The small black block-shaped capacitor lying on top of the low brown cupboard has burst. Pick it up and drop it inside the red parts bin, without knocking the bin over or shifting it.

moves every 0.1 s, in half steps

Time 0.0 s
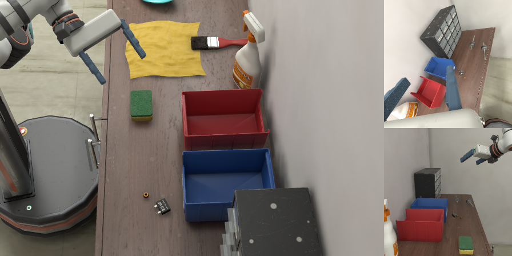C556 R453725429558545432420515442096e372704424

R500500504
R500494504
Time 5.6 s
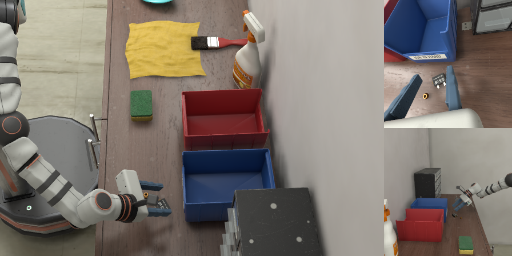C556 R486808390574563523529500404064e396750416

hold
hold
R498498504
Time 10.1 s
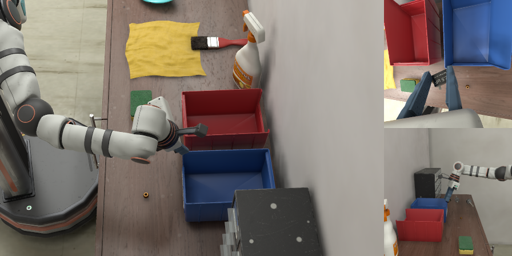C556 R498783423539590521527511404038e412742418

R570492580495520471500
R568498577495520469500
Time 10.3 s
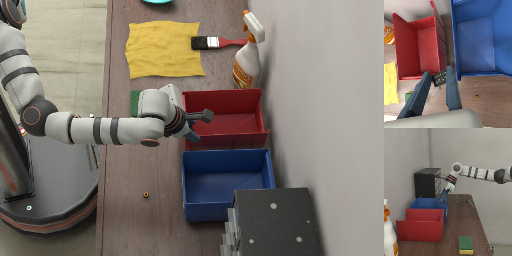C556 R506782431549586515520506402038e414746421

R563502571497518470500
R552504562499514474500
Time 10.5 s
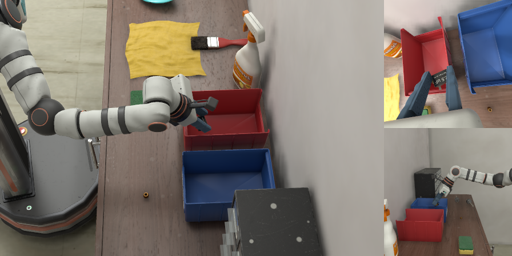C556 R514782438559580509513502401038e417751425

R541504550498512480500
R526502537499508486500
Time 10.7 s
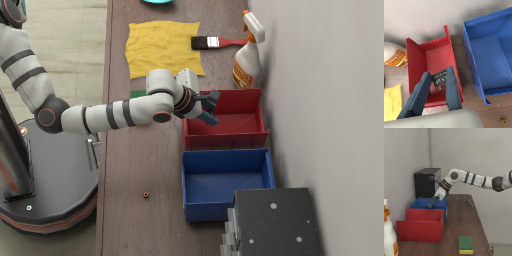C556 R518783443565575505508500400038e419755429

R515500526501504490500
R507498515
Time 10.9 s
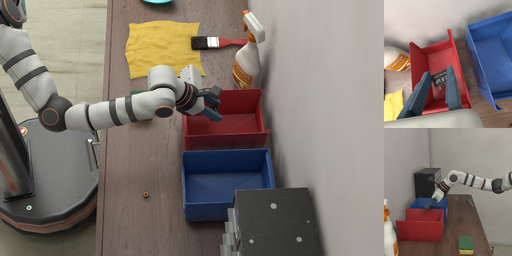C556 R520783446568573504506500400038e419757431

R501498506500500496500
R500498504500500498500
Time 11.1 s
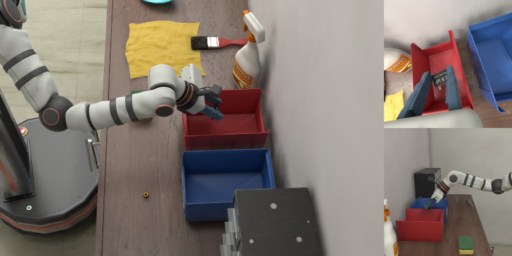C556 R521783447569572504506500400038e419757431

hold
R498500502
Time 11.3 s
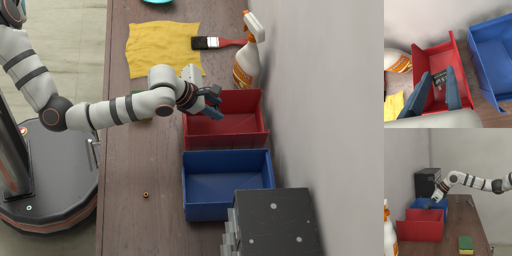C556 R521783447569572504505500400038e419757431

R500506504500500504500
R501514506499500508500
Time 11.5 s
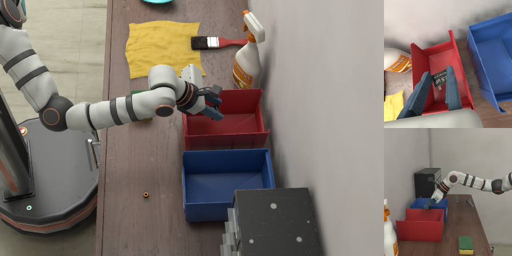C556 R521784447568573504505500400038e420758432

R505528509499500512500
R507544513498500518500
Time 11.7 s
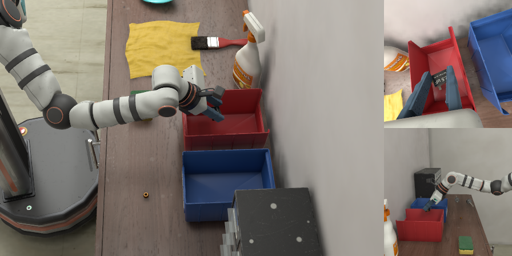C556 R522787447565576504506500400038e422759434

R509558515498500522500
R509566515500500524500
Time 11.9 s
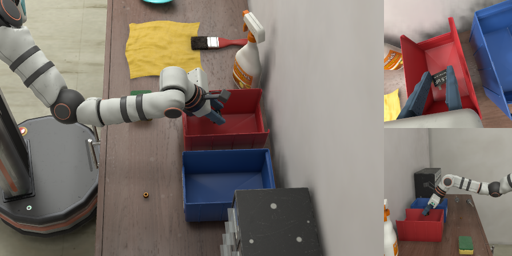C556 R523792449560580503506500400038e426760440

R505560513500500522500
R501550508498500516500
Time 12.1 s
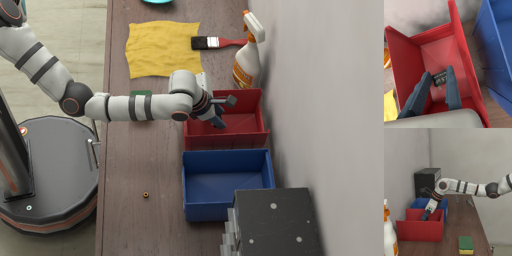C556 R524799450552585503506500400038e430760444

R497536506499500510500
R496520504
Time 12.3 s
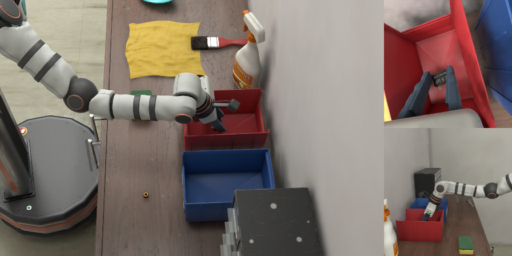C556 R524806451547588503506500400038e431759447

R498508502
hold
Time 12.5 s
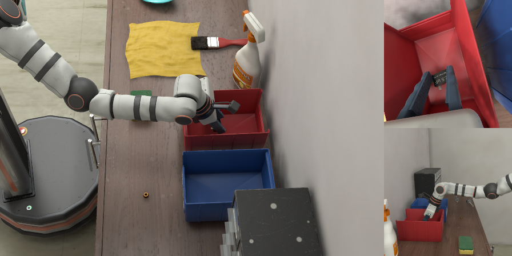C556 R524807451547588503506500400038e431759447

hold
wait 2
R496498500
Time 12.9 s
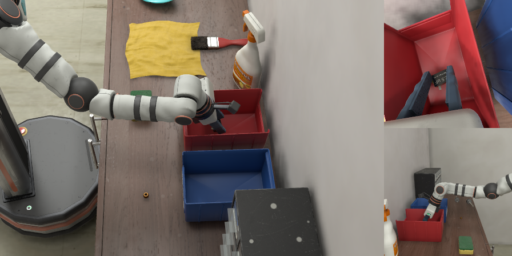C556 R524807451547588503506500400038e432759447

R496498498
hold
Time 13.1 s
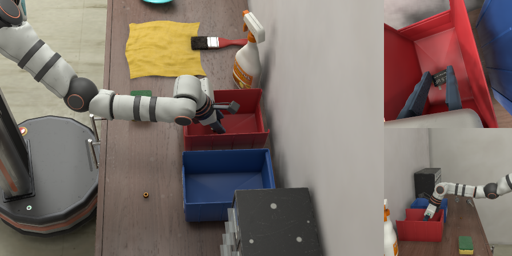C556 R524807451547588503506500400038e431759447

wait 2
R498498502500500500522
hold
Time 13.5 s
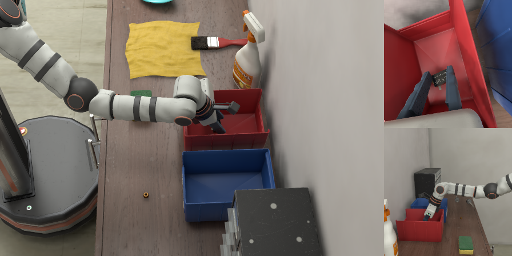C556 R524807450547588503506500400038e431759447

hold
hold
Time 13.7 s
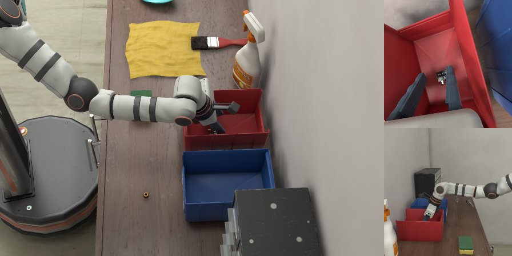C556 R524807450547588503506500400060e431759447

hold
hold
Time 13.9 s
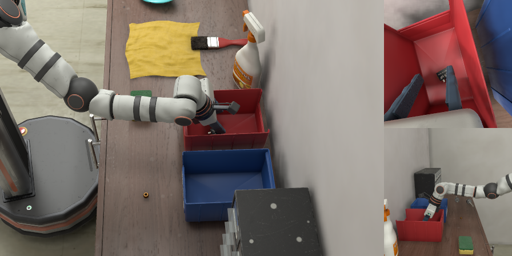C556 R524807450547588503506500400060e431759447

R498492502
R498482502
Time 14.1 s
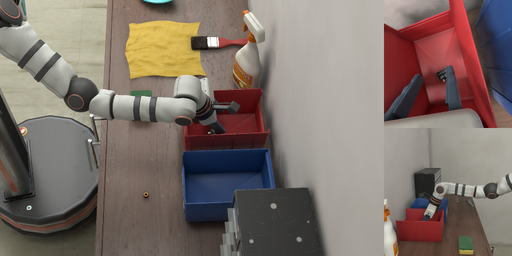C556 R524806450547588503506500400060e431759447

R496468502498500498500
R496452502499500494500
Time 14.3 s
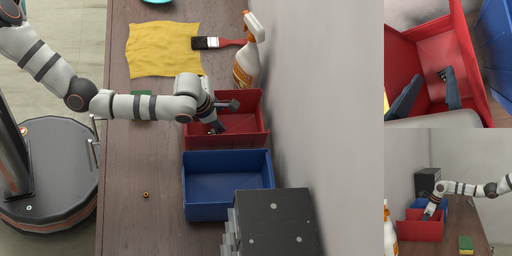C556 R524804450547588503506500400060e431759446

R492434501501500490500
R486418503502500484500
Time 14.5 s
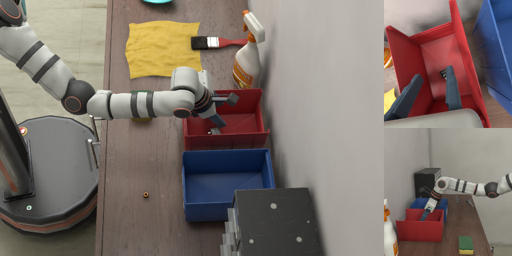C556 R523796450551586503506500400060e430759444

R479414504500502480500
R471418505500502482500
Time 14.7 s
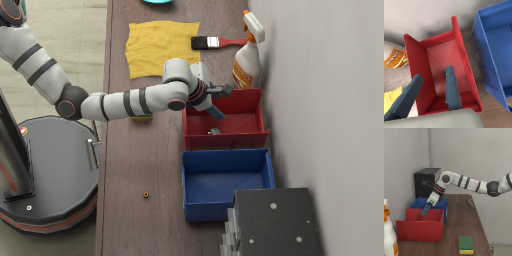C556 R522789451555583503505500400060e426758439

R465432506501500486500
R465450506501498490500
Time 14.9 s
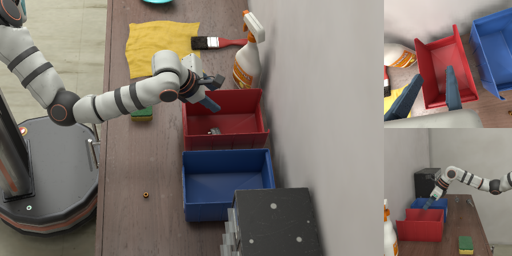C556 R518779451562579503505500400060e423757434

R469464505
R477478506500500498500
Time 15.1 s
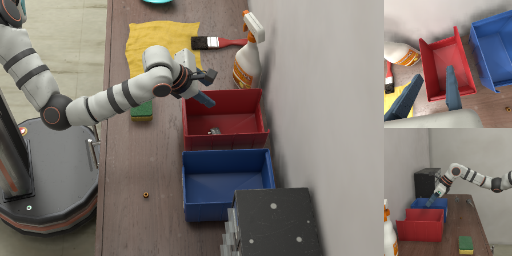C556 R515775452563577503505500400060e420755430

R485490505
R494496503
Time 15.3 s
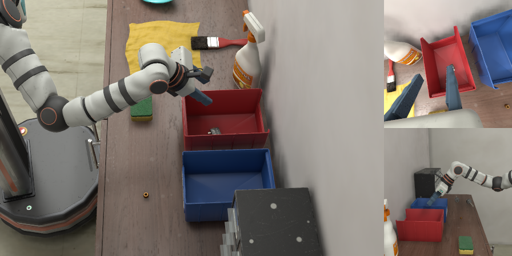C556 R513774452564577503505500400060e419754428

hold
hold
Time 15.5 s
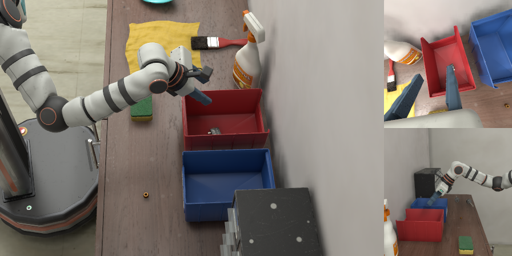C556 R513774452564577503505500400060e419754428

hold
R498498502
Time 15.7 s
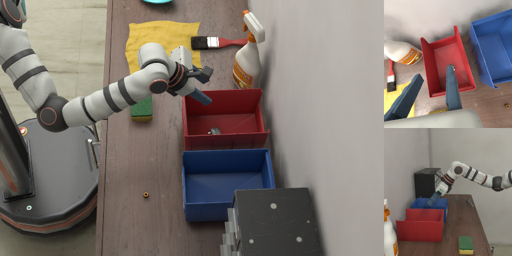C556 R513774452564577503505500400060e419754428

hold
hold
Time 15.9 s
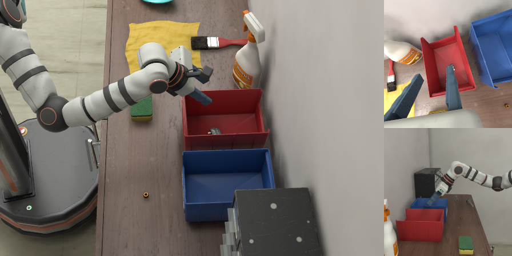C556 R513773452564577503505500400060e419754428

hold
hold
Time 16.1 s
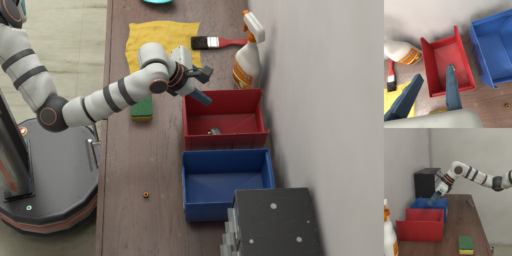C556 R513773452564577503505500400060e419754428

done
